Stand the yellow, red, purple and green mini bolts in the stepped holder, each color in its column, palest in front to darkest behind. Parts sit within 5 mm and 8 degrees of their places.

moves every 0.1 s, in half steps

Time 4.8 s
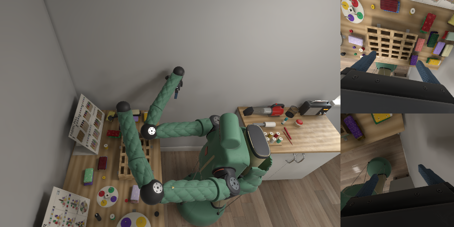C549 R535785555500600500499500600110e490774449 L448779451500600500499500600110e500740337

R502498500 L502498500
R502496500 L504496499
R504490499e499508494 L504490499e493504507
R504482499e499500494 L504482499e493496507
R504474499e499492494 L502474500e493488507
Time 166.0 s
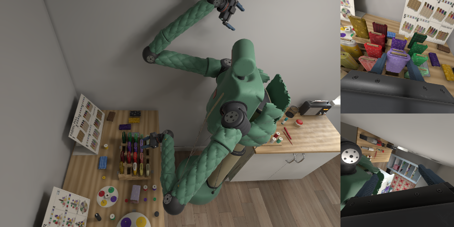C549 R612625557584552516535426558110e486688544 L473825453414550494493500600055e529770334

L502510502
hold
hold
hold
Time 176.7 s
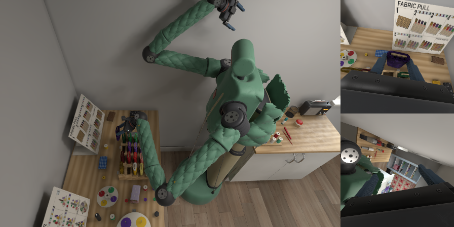C549 R613625556584552516535426558110e486688544 L433794456426567495498505600055e519768344

L552534448517482502500e556522457
L538534469e537514473
L519522492500498500500
L506512501
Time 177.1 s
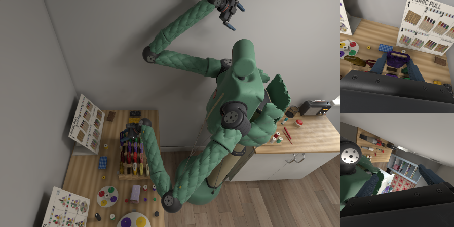C549 R613625556584552516535426558110e486688544 L439801451426567495493500600055e527772337

hold
hold
hold
hold
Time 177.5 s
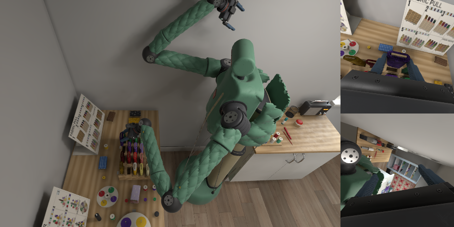C549 R613625556584552516535426558110e486688544 L439801451426567494493500600055e527772337

hold
L503496503
L503496505
hold
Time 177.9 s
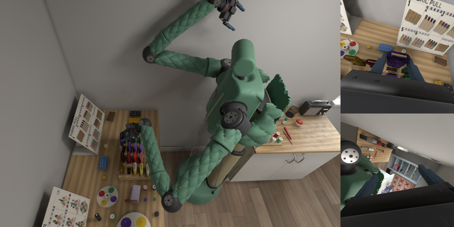C549 R613625556584552516535426558110e486688544 L440801451426567495493500600055e527772338

hold
hold
hold
L504514501
L505534503
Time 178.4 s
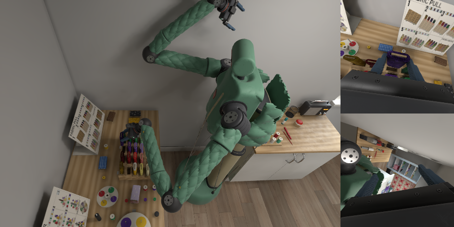C549 R613625556584552516535426558110e486688544 L440802451426567495493500600055e528772338

L505560503
L505572503e514526507
L504576501e512524508
L502570502e510524510
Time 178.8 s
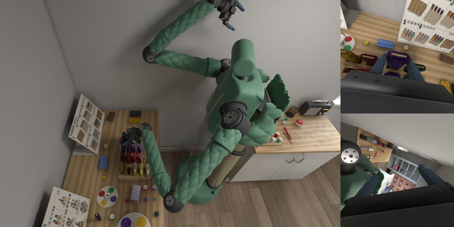C549 R613625556584552516535426558110e486688544 L440816451426567494493500600055e531777338

L503560503e508524510
L503546503e506518511
L503532503e504514509
L500526502e504512507
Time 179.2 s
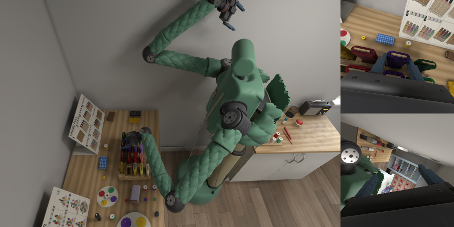C549 R613625556584552516535426558110e486688544 L440827451426567494493500600055e533781340

L502516502e499508506
L502508502500500500515
hold
hold
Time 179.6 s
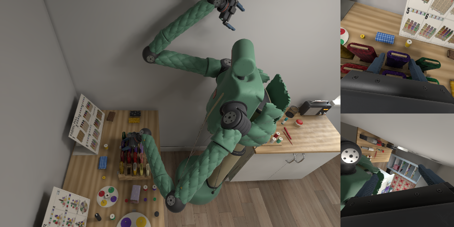C549 R613625556584552516535426558110e486688544 L440829451426567495493500600070e533782340

hold
hold
L504488501
L508474500
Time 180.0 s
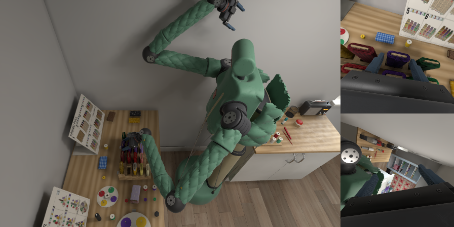C549 R613625556584552516535426558110e486688544 L440828451426567495493500600070e533782340

L516440500
L528410496500502498500e488466482
L542404476492514492500e493440459
L554412455482530482500
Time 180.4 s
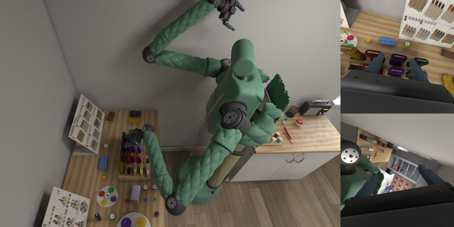C549 R613625557584552516535426558110e486688544 L446812448428570497499504600070e533775335

L561444431471544472500
L561472413464554465500
L558500401461560462500
L555514398460562460500
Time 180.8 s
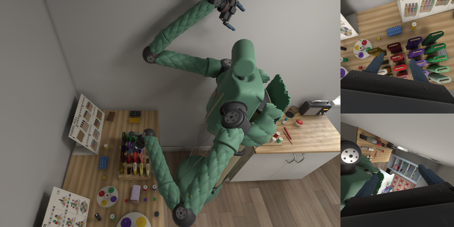C549 R613625556584552516535426558110e486688544 L458808430447585501539523589070e540755317

L551524397460560460500
L547532397460558460500e530436461
L542540394460558458500
L536546396460558460500
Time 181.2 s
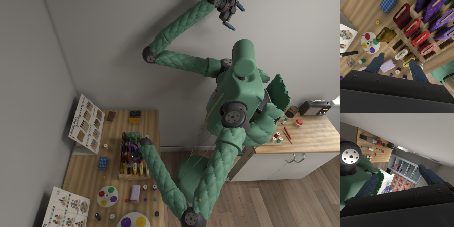C549 R613625556584552516535426558110e486688544 L467816408472596493578527556070e547741308

L530554397460560460500
L525558402460560460500
L520568405460560460500
L514574413461558464500
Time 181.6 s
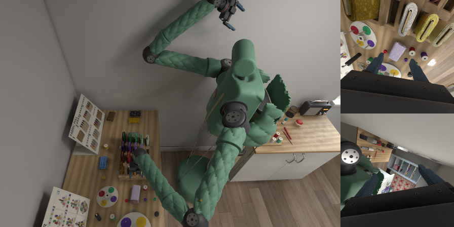C549 R613625556584552516535426558110e486688544 L471829387492596474599511512070e549739306

L505578431469544472500e473518518
L499576451480528482500e474522520
L498558472490514490500
L501534487
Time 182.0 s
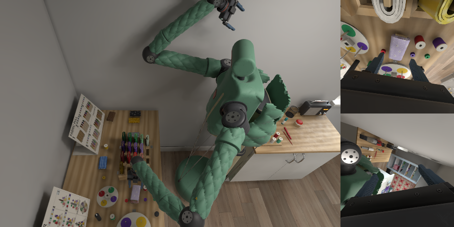C549 R612625556584552516535426558110e486688544 L471844378498593463600499493070e546742309

L502512500
hold
hold
hold
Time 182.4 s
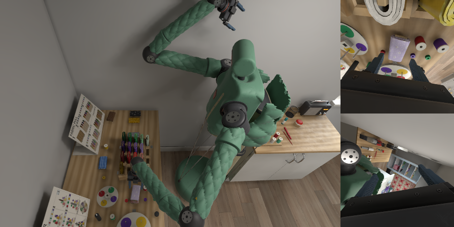C549 R613625556584552516535426558110e486688544 L471845378498593463600500493070e546743309

hold
hold
L500496502
L500496502
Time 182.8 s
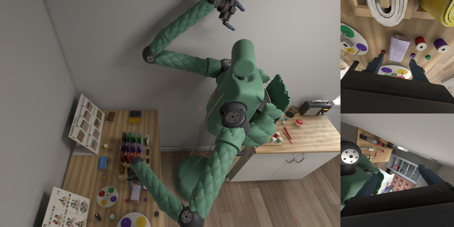C549 R613625556584552516535426558110e486688544 L470845378498593463600500493070e546743309

hold
hold
L502510502
L502526502
L502540502
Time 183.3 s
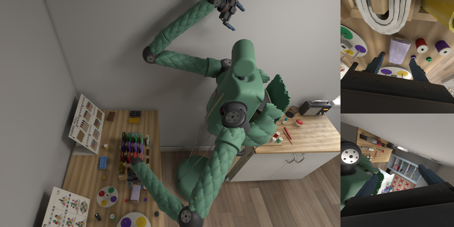C549 R613625556584552516535426558110e486688544 L470849378498593463600500493070e545744310

L502544502
L502542502
L503534503
L503520503
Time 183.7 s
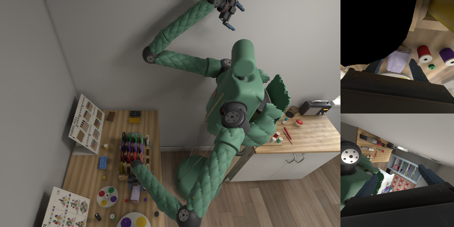C549 R613625556584552516535426558110e486688544 L470857378498593463600500493070e544748312

L502508502498500500460
L502500502498500500460
L502498502500500502460
L502498502500500502460
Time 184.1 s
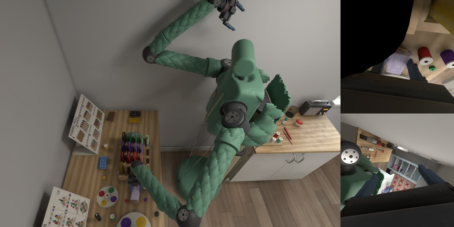C549 R613625556584552516535426558110e486688544 L470858378497593463600501493055e544749312

L502496502500500500490
L502488502500500500490
L502474500500500500490
L504440501502498502500
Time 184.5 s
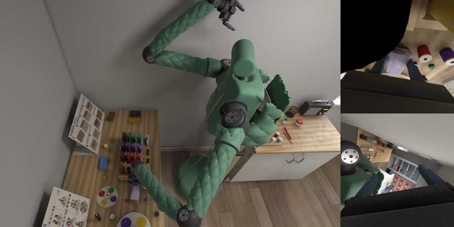C549 R613625556584552516535426558110e486688544 L470855378497593463600500493055e544748312

L508404507505494505500e510460481
L511382520516484515500
L512380536526470527500
L514388556537460539500
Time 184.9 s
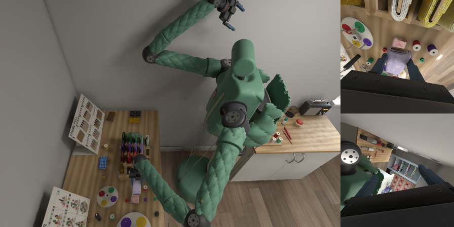C549 R613625556584552516535426558110e486688544 L472832383489596474599514509055e551738305

L518398574542454544500
L522412589547452545500
L521428596544454543500
L521442606545454545500e510508498
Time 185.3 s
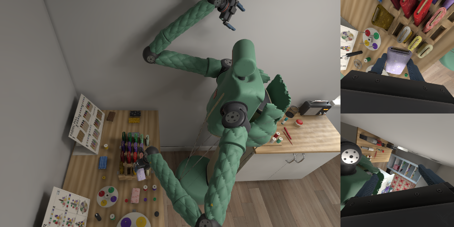C549 R613625556584552516535426558110e486688544 L476815401463593497581534548055e561734299

L522454608542454544500
L522466610542456542500
L523476612542456544500
L522488610542456544500
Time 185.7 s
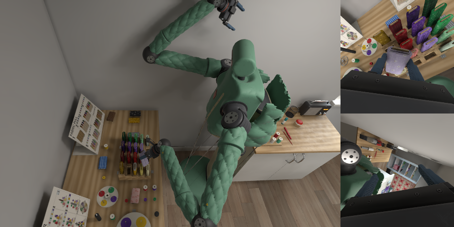C549 R613625556584552516535426558110e486689544 L480810423436577506550535580055e559743302

L523498612545454545500
L522512610545452545500e469648581
L521524606543452546500e477660599
L517544597541456544500e493660608
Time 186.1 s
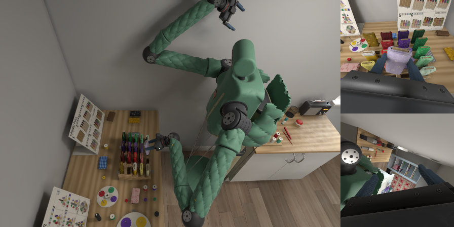C549 R613625556584552516535426558110e486688544 L484813444414552501511515598055e553772318

L514562581535462539500e511646604
L508580556524474527500e517606578
L503584530514486515500e517564549
L498566509e509528523
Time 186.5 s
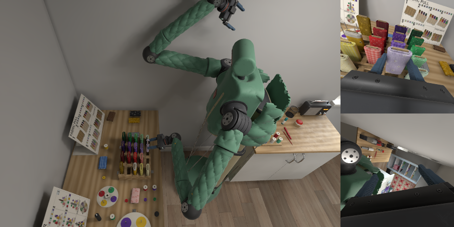C549 R613625557584552516535426558110e486688544 L485830454407537493493500600055e557795334

L500538502e504510507
L500512500
L502502502
hold
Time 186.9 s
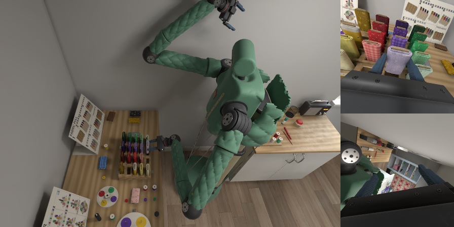C549 R613625556584552516535426558110e486688544 L485833454407537494493500600055e558796335

hold
L502506502
L502516502500498500500
L502528502
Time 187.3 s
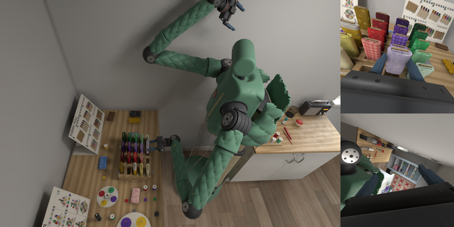C549 R613625556584552516535426558110e486688544 L485835454407537493492500600055e559797336

L502534502
L502534502e497506507
L501530504
L498526502
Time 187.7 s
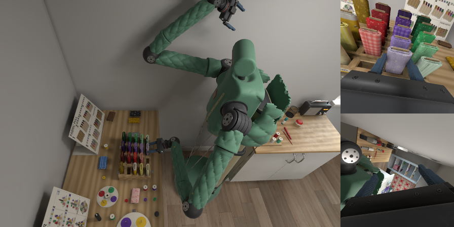C549 R613625556584552516535426558110e486689544 L485843454408537493492500600055e559799337

L500516502
L500508502
L502502502500500500515
hold
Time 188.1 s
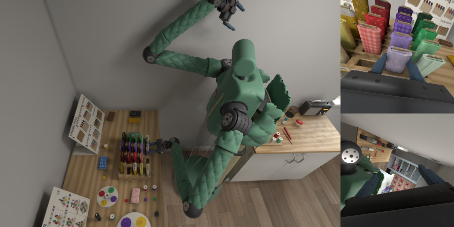C549 R613625556584552516535426558110e486689544 L485844454408537493493500600055e560800337

L500502502
L500500502
L502496502
L508490500
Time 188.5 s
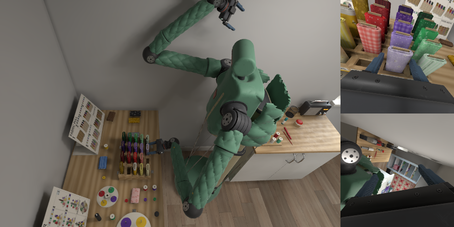C549 R613625556584552516535426558110e486689544 L485845454408538493493500600070e560800337

L515482503
L539466508
L564456519e507504503
L572460548500500492500e496524529
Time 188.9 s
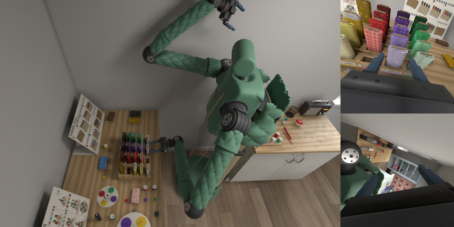C549 R613625556584552516535426558110e486688544 L494838456408538493493500600070e562800337

L563470580502498479500e483544563
L538488606504498460500e465558594
L511498616504498446500e451556611
L488506620506500435500e441550622
